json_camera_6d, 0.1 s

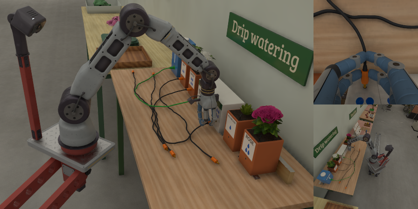R 225 80 1415, 3 87 49, -27 -46 84, 0, tips 19 -4 146, 18 5 148, -18 10 146, -18 -14 146. Base. Camera 777, 4 -88 -47
{"arm": {"position": [0.225, 0.080, 1.415], "rotation": [-0.961, 0.156, -0.227, -0.274, -0.465, 0.842], "gripper": 0.000, "thumb": [0.019, -0.004, 0.146], "index": [0.018, 0.005, 0.148], "middle": [-0.018, 0.010, 0.146], "ring": [-0.018, -0.014, 0.146]}, "base": [0.000, 0.000, 0.000]}

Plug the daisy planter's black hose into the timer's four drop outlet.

{"arm": {"position": [0.230, 0.078, 1.416], "rotation": [-0.961, 0.156, -0.227, -0.274, -0.465, 0.842], "gripper": 0.000, "thumb": [0.018, 0.026, 0.125], "index": [0.018, -0.040, 0.110], "middle": [-0.018, -0.031, 0.115], "ring": [-0.018, 0.028, 0.118]}, "base": [0.000, 0.000, 0.000]}
